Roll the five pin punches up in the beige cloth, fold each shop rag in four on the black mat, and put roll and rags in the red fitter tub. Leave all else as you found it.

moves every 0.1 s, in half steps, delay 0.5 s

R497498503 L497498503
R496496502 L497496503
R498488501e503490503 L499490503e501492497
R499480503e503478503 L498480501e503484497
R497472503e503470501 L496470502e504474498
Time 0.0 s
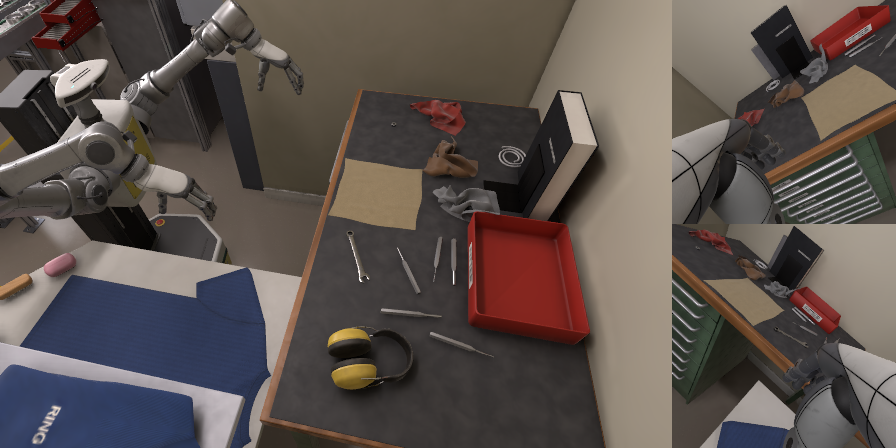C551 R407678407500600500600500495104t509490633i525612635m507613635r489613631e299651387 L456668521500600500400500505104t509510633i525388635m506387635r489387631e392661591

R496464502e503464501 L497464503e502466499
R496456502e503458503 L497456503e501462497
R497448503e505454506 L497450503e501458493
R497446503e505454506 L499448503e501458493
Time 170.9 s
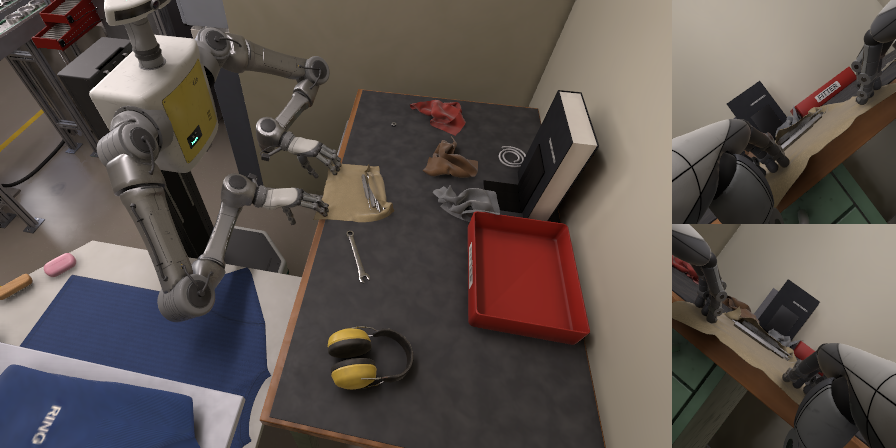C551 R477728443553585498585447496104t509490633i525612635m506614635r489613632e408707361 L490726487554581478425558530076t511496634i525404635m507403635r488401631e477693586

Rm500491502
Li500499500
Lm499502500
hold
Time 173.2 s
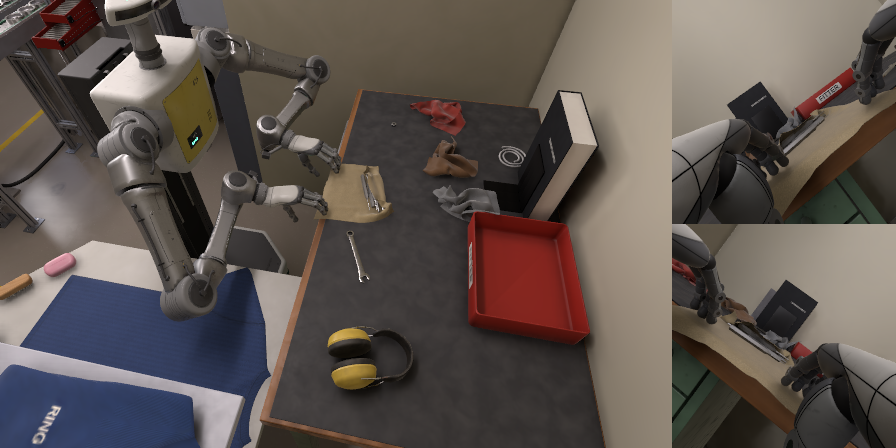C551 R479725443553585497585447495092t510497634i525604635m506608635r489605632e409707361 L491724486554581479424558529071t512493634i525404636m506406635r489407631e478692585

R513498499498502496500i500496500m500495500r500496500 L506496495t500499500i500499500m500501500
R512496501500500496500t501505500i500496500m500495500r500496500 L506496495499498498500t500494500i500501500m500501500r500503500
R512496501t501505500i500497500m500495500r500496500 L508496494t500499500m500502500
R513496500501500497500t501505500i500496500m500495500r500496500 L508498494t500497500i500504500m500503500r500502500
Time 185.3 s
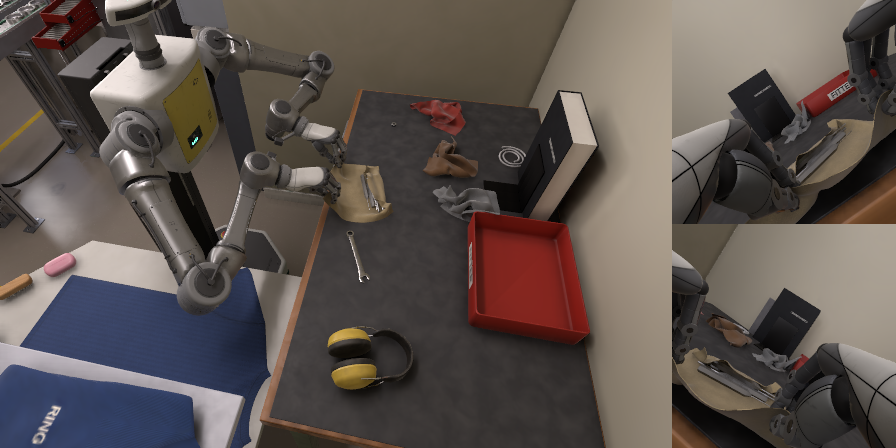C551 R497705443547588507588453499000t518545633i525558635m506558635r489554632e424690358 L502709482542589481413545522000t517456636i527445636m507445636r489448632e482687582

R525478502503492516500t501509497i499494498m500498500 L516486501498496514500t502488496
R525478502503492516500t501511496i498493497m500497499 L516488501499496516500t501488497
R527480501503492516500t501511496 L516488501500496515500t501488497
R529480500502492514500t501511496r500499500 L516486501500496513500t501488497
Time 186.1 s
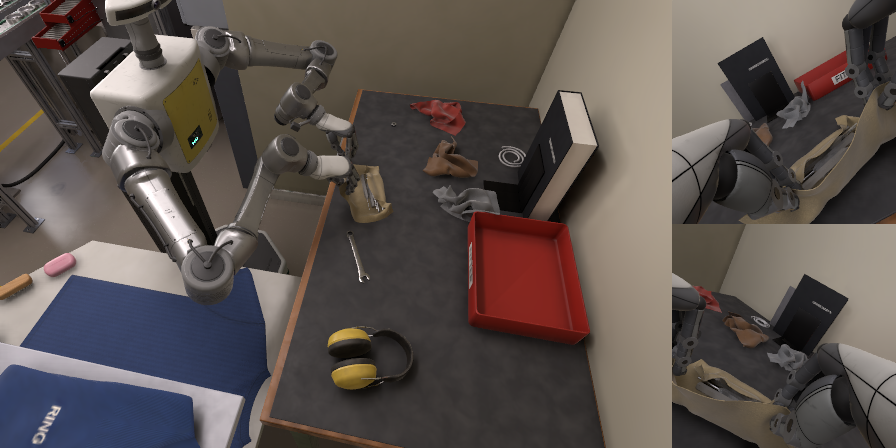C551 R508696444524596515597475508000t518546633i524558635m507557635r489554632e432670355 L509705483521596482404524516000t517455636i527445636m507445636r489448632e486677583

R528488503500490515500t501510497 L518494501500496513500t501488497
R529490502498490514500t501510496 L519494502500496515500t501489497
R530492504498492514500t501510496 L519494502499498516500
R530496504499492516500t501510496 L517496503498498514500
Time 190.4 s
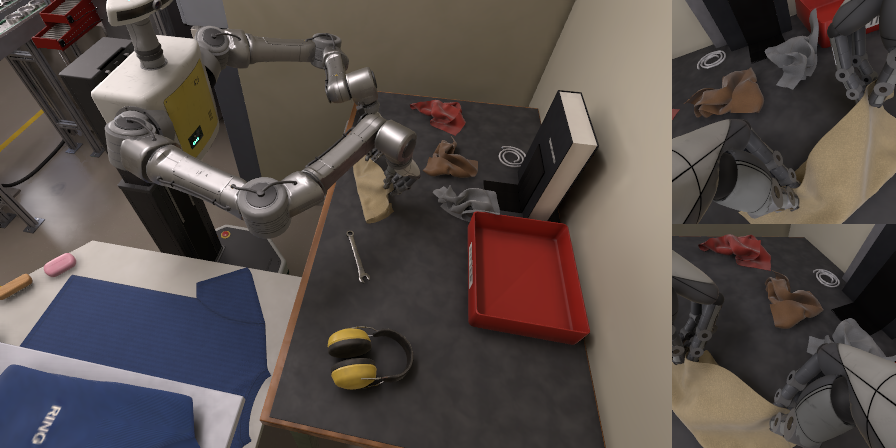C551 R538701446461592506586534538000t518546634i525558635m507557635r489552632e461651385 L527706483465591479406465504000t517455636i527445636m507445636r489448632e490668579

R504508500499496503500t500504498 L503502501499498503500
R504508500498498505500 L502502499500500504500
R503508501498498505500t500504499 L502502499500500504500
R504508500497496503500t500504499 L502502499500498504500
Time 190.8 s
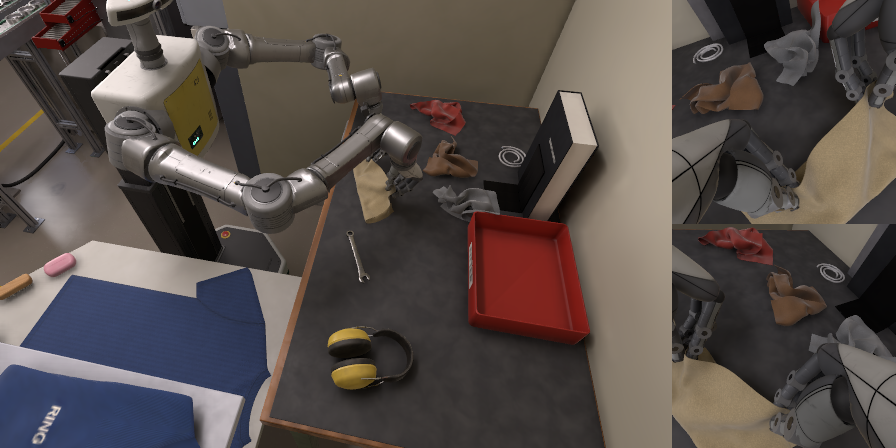C551 R540703446458591505584537540000t518546634i525558635m507557635r489552632e463652389 L528707483462590478408462503000t517455636i527445636m507445636r489448632e490668578

R504506500497496503500t500504499 L502502499500498504500
R503506501t500504499 L502500499500498504500
R503508501499498503500t500504499 L502500499500500504500
R503508501t500504499 L502502499500500504500
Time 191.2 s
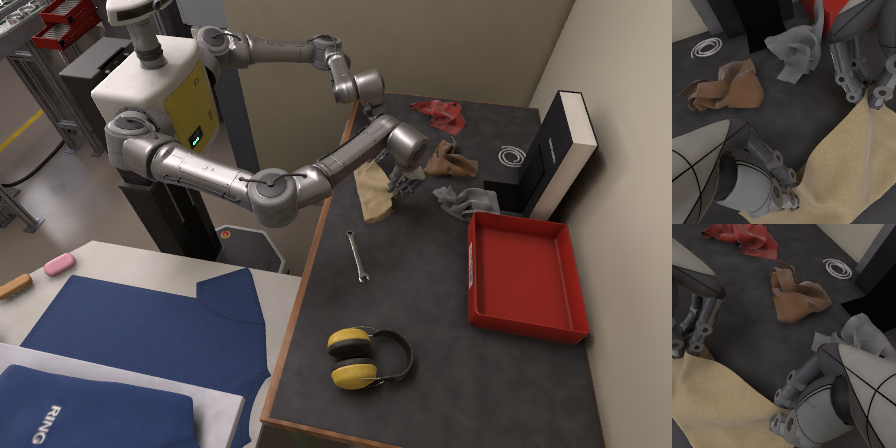C551 R541705447455589503582540541000t518545633i525558635m507557635r489552632e465652393 L529708483460589478409459503000t517455636i527445636m507445636r489448632e490668577

R503508501
R502508499498498501500 L500502500500498504500
R502508499 L500502500
R503508501 L503502501500498504500
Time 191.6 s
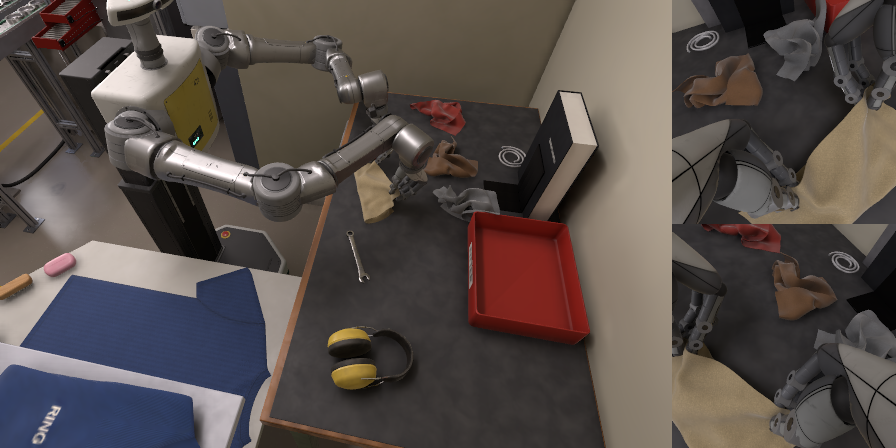C551 R543707447452588501580543542000t518545634i525558635m507557635r489552632e467653397 L530709483457587477410456502000t517455636i527445636m507445636r489448632e491669576

R502508499499500503500 L503504501
R502508499499498503500 L504504498500500504500
R500508500 L504504498
R500508500500498500500 L502504499499500503500
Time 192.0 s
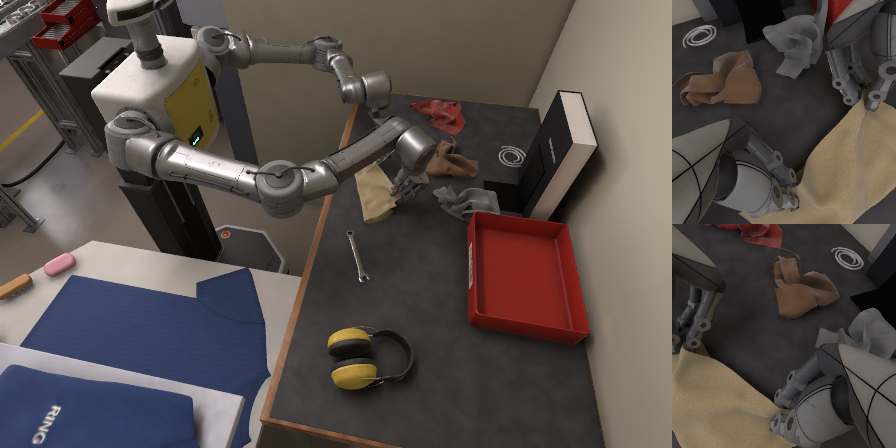C551 R544709447451587499578544543000t518546634i525558635m507557635r489552632e468654400 L531710483454586477412453501000t517455636i527445636m507445636r489448632e491669576

R499508498498498501500 L502506499499498503500
R500508500 L502506499500498504500
R500510500499498503500 L502506499
R500510500 L502504499500500504500
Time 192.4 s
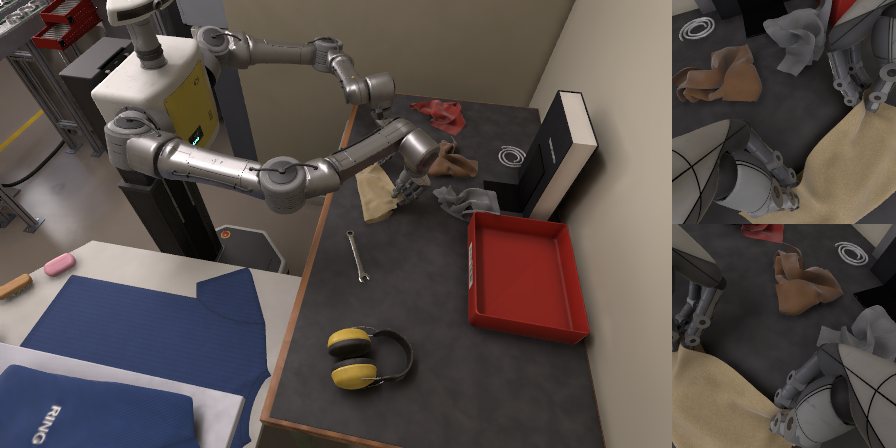C551 R545711447450586498577546544000t518546634i525558635m507557635r489552632e469654404 L532711483451584476414450501000t517455636i527445636m507445636r489448632e491669574

R500508500 L502504499500498504500
R500508500498498501500 L502504499500498504500
R499508498 L500504500
R497506499 L500504500501500502500
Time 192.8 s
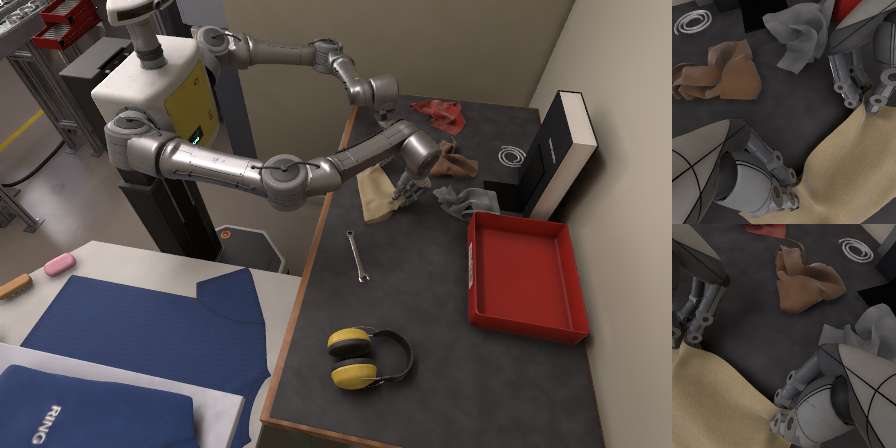C551 R546714447449586497576547544000t518546634i525558635m507557635r489552632e470655407 L533712483449582475415447501000t517455636i527445636m507445636r489448632e491670574

R496502500500500500500
hold
hold
hold
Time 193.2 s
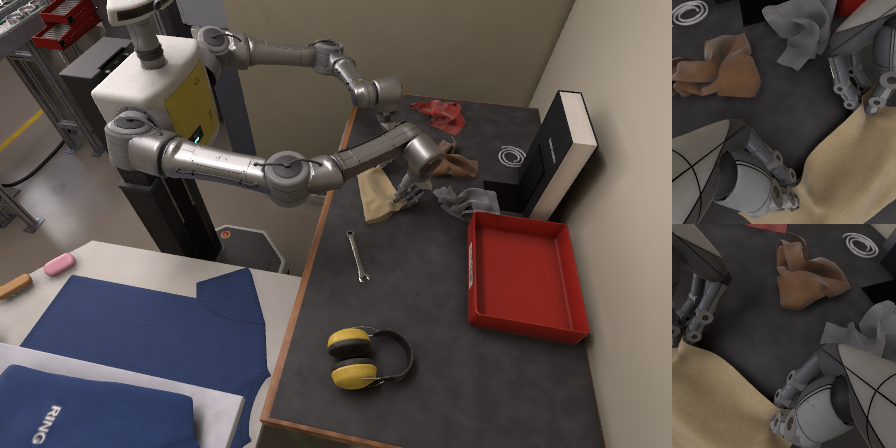C551 R547716447447585496575548545000t518545634i525558635m507557635r489552632e471656411 L534714483446581475417445500000t517455636i527445636m507445636r489448632e492670573

hold
R495498498
R492496497
hold
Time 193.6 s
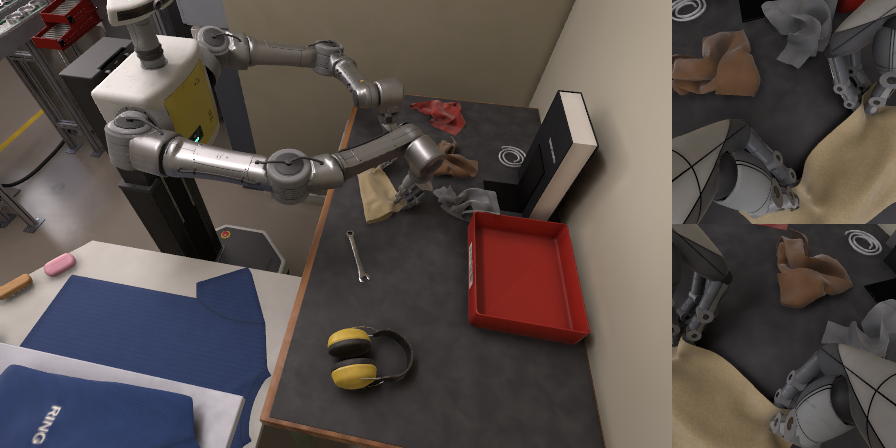C551 R547717447447585496575549545000t518545634i525558635m507557635r489552632e471656412 L534714483446580475417444500000t517455636i527445636m507445636r489448632e492671572

hold
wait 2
Rt500504499i499496499 Lt501489497i497507497
Rt500500499i500499499m500502500r500504500 Lt501494498i497503499m500500499r500496500
Rt499493500i500505500m500507500r500508500 Lt499504499i499495500m500493499r500490500
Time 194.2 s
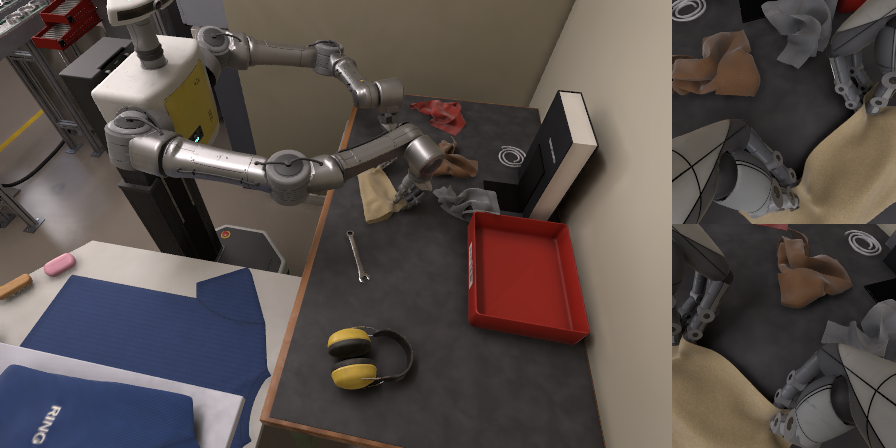C551 R547717446447585496575549545000t518545634i525558635m507557635r489552632e471656411 L534714483446580475417444500000t517455636i527445636m507445636r489448632e492671572

Rt498489500i500509500m500510500r500513500 Lt498511499i499490500m500489500r500485500
Rt498489501i500509501r500509500 Lt498512499i499487500m500488500
Ri500506500m500505500r500509500 Li499490499r500492500
Ri500502500 Li499496499m500497499
Lt500501500
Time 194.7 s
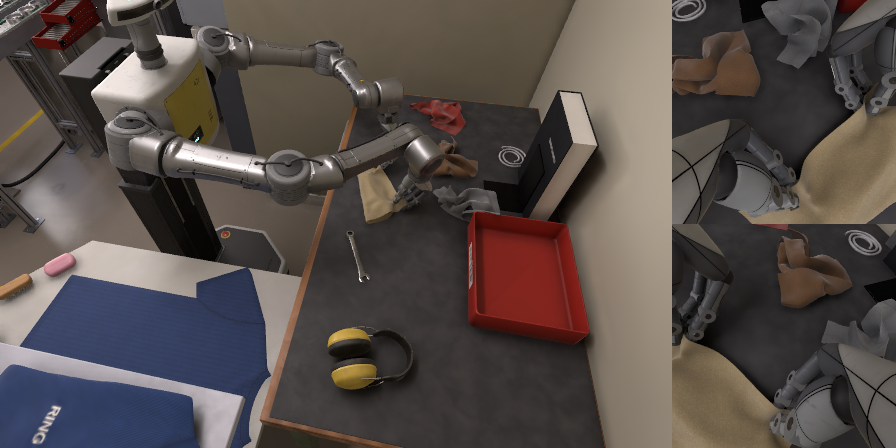C551 R547717447447585496575549545000t518544633i525559635m507559635r489555631e471656411 L534714483446580475417444500000t517455635i526443636m507443636r489445632e492671572

Li500501500
hold
hold
R497494499t500497500i500503500m500504501r500505500 L500494500t500503500i500497500m500497500r500497500
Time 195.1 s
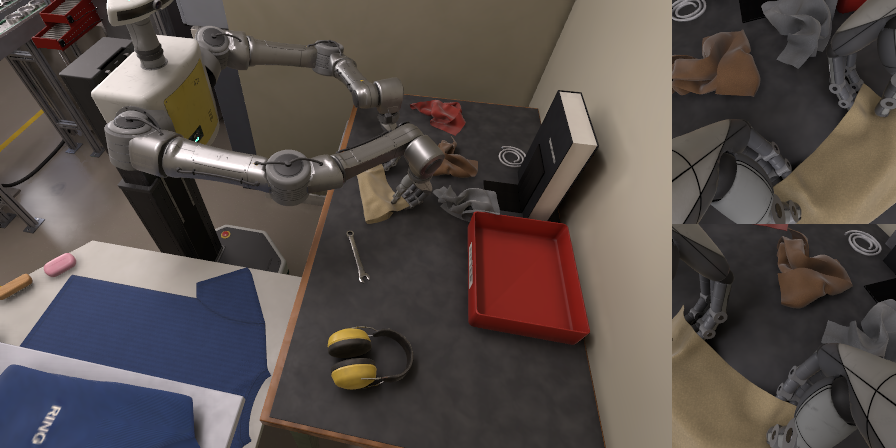C551 R547717447447585496575549545018t516533634i525568635m507567635r489567631e471656411 L534714483446580475417444500019t516467634i525432635m507432635r489432632e492671572

R502486499m500505501r500506500 L503490501
R506478499r500504500 L506486504i500497500
R511472499m500501500r500501500 L509484505
R516464501r500499500 L511478506
R512466501e513470619 L511476506
Re505482588 L507484506
R487496501
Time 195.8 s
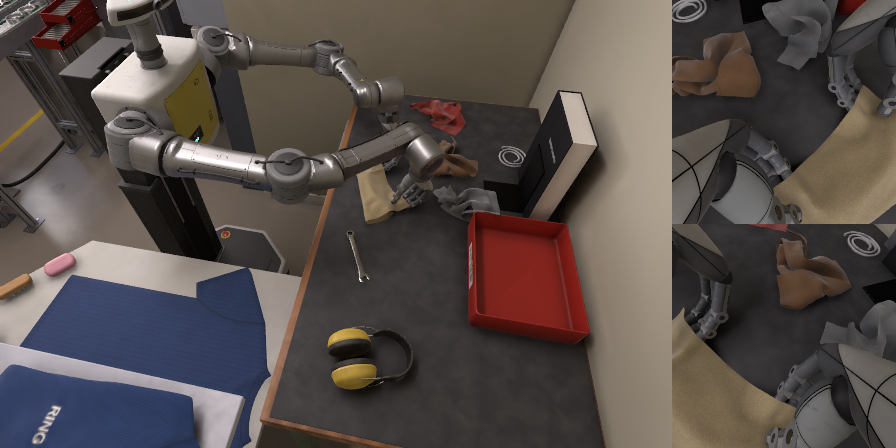C551 R548714447447585496575549545024t515531634i525571636m507572636r489573631e471655414 L535713484446580475417444500024t515470634i525430635m507429635r489429632e492670572

hold
hold
hold
hold
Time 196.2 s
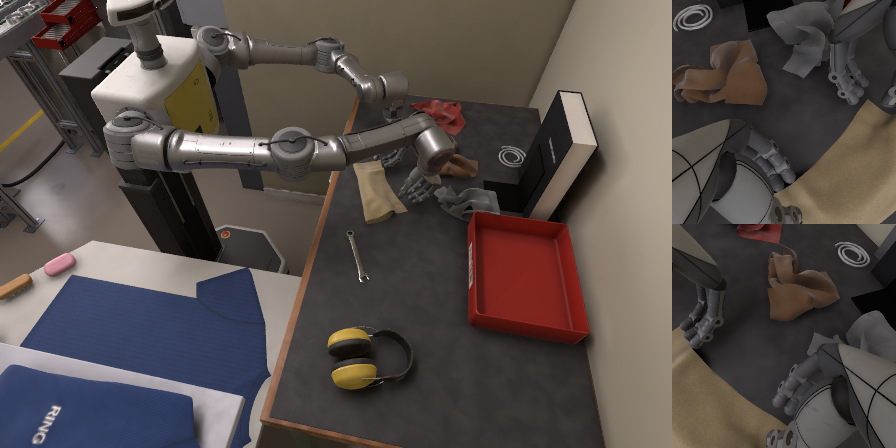C551 R553709447447585497575548545024t515530634i525571636m507571636r489572631e473649432 L537709485446580475417444500024t515470634i525429635m507429635r489429632e493667572

R489494501501502497500t500497500i500503500m500503500r500503500e497516446 L499492503t500503500i500497500m500497500r500497500
R485490500501504493500t499494500i500507500m500506500r500506500e494524391 L500486504t499506499i500493500m500493500r500493500
R480488496502506490500t498491500i500510500m500509500r500509500e485522390 L500480504t499509499i500490500m500490500r500490500
R477486497503508488500t498489500i500511500m500510500r500511500 L501476506t498511500i500489500m500489500r500489500
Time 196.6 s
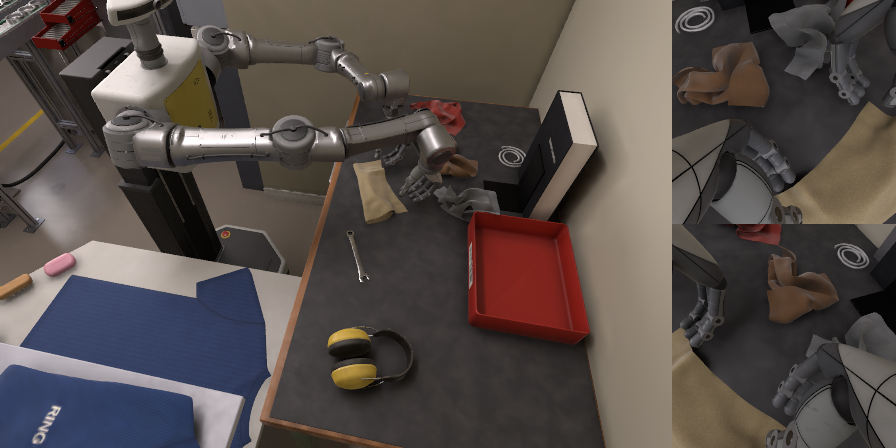C551 R552709447447585496575549545024t515530634i525571636m507571636r489572631e473649433 L538709485446580475417444500024t515470634i525429635m507429635r489429632e493667572

R477484504505510487500t498489500i500511500m500511500r500511500 L502472514t498510500i500491500m500491500r500491500
R481478506508512483500t498488500i500511500m500511500r500511500 L504466518t499506500
R479480507507512481500t498489500i500511500m500511500r500511500 L501468522
R476482509504512480500t498489500i500511500m500511500r500511500 L497470523500502496500e500482513
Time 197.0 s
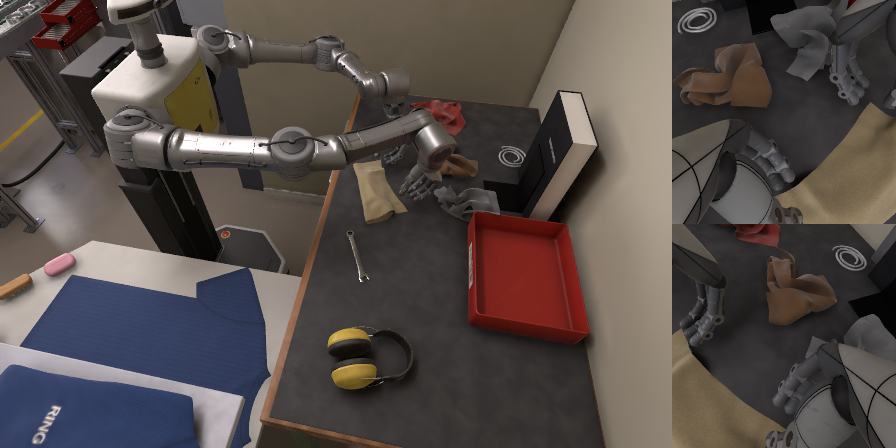C551 R552708447450586496577546544032t515527634i525575636m507575636r489576631e471652414 L538707486446580475417444500032t515474634i525425635m507425635r489424632e493665572

R471484513503512483500t499491499i500509500m500509500r500509500 L495476522501504488500e495486522
R467488519503512483500 L489482520503506483500e493492523
R465492525501512484500 L487484526502506481500e488494532
R462498528500512487500 L486486528502506481500
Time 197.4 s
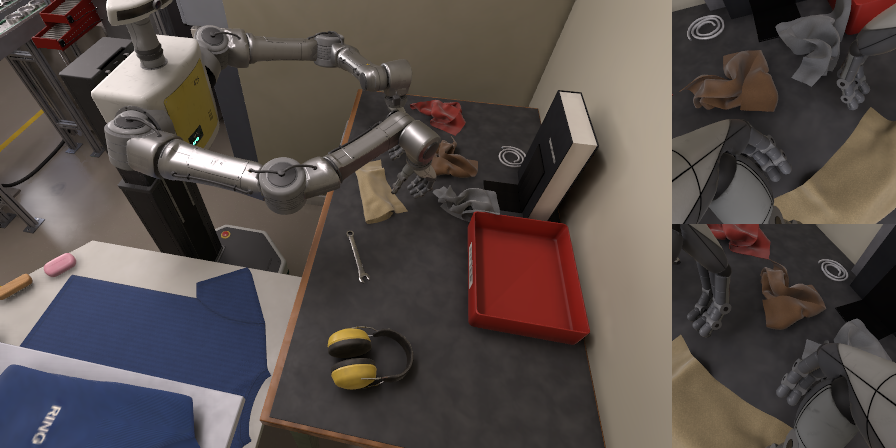C551 R549705448461592502585536539060t512513635i525589636m507589636r489589631e466655397 L539702489446580475417444500053t513484634i525414635m507414635r489414632e492663575

R461498531500512487500 L485486531503506483500
R460498529499510487500 L485486531503506483500
R460496529499510487500 L486484528502506481500
R461496531500510487500e495510494 L486484528502506481500
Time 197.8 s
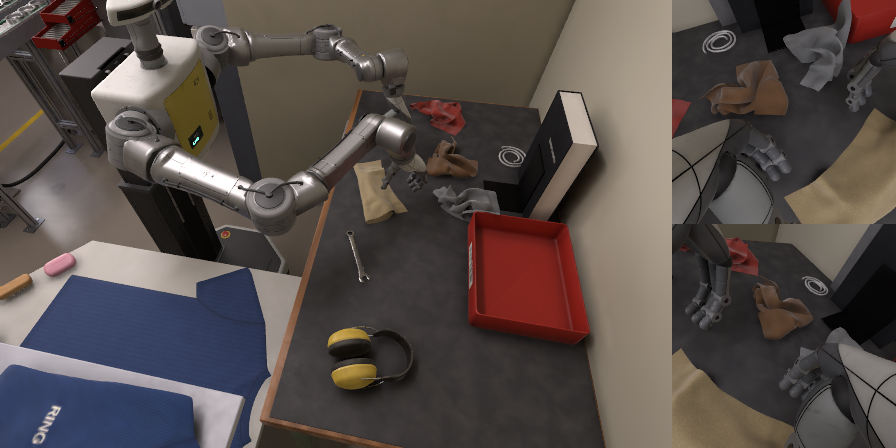C551 R543702452474596507592522531080t511503634i525599636m507599636r489600631e461658386 L538697494453586478412452502054t513484634i525414635m507414635r489414632e490660582

R460500529500512487500 L485486529503506483500
R464502527499512487500 L485486529503506483500
R469508523499508489500 L487486530502506481500
R475516518499506494500 L487488530502506481500
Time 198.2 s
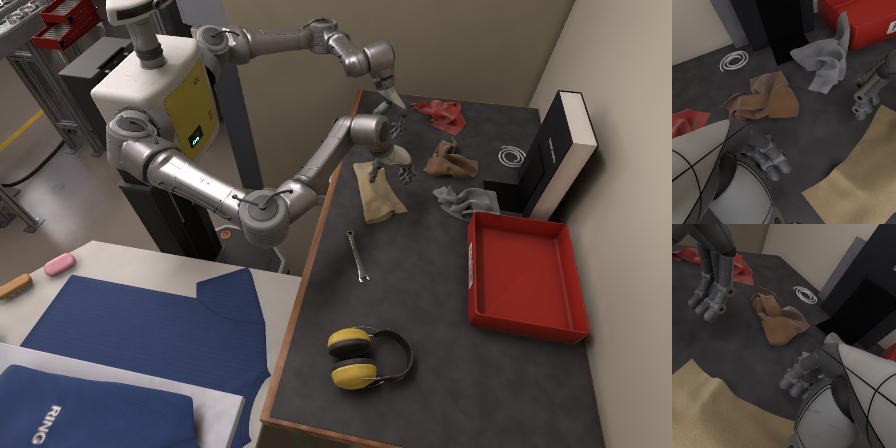C551 R536702459485599508597513523081t511503634i525600636m507599636r489600631e459661382 L536695501465592481406465505054t513484634i525414635m507414635r489414632e486658590

R485526511 L487488526502506486500
R493528503500500500500 L489490520501504488500
R497522499 L491492515502502490500
R497516497 L493494508501502493500
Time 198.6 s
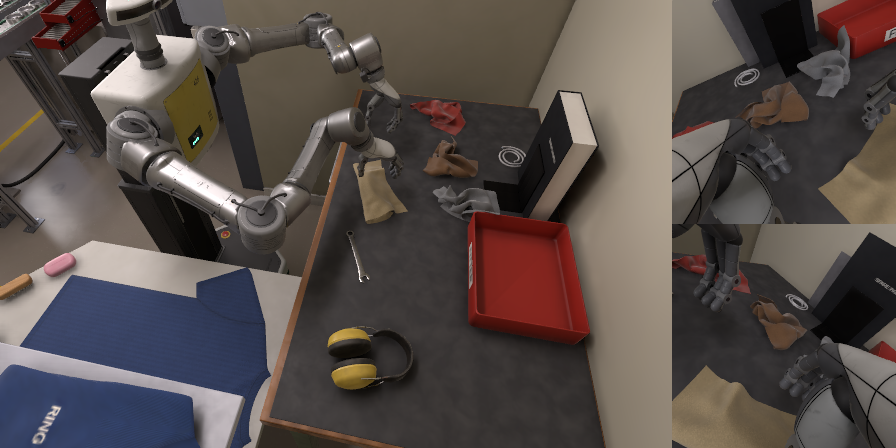C551 R529702465497600508599502514081t511503634i525600636m507599636r489600631e458665382 L534692508478596485403479509054t513484634i525414635m507414635r489414632e482657598

R497508497 L495496502
hold
L497498499
hold
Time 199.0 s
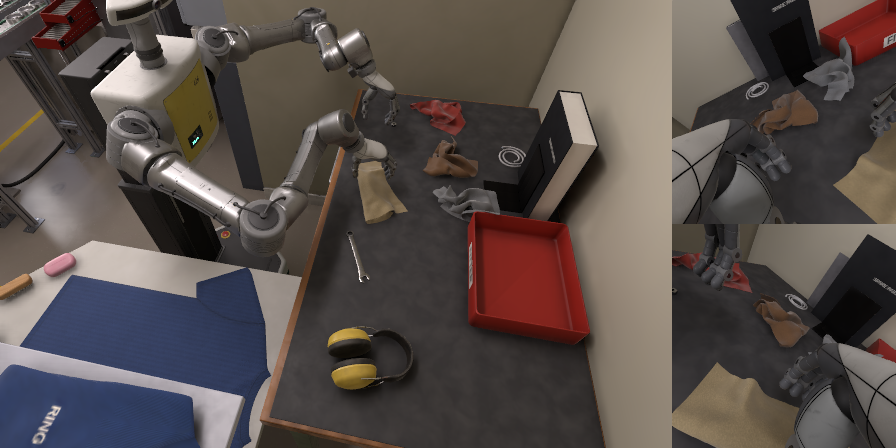C551 R526708467499600508599500512081t511503634i525600636m507599636r489600631e457669382 L533690514489598487401490512054t513484634i525414635m507414635r489414632e478657604

hold
hold
R499498498
L497498497
R499498498
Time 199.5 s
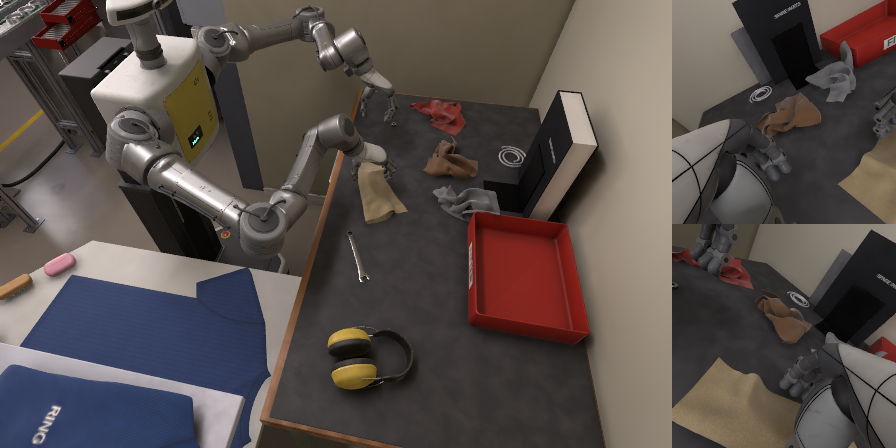C551 R526709467499600508599500512081t511503634i525600636m507599636r489600631e457670382 L532690514490599487401491512054t513484634i525414635m507414635r489414632e477657605

hold
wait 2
R497500499
R497506499
R497510499
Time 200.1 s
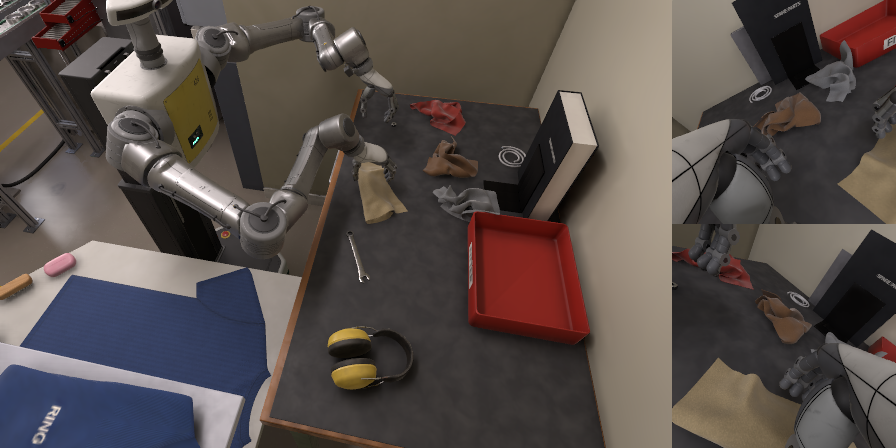C551 R527709467499600508599500512081t511503634i525600636m507599636r489600631e457670382 L532690514490599487401491512054t513484634i525414635m507414635r489414632e477657605

R497510499
R497510499
R497510497
R497510497
R497510499
R497510499
